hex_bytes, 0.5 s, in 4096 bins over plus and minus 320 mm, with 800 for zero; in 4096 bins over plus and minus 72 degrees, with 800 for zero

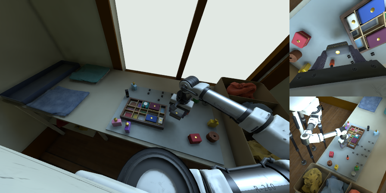R 195 502 326, 0 100 0, -84 0 55, 71. Base. Camera 622, 0 74 68, 100 0 0

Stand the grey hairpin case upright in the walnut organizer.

8BDAD881C80780667C726800800800
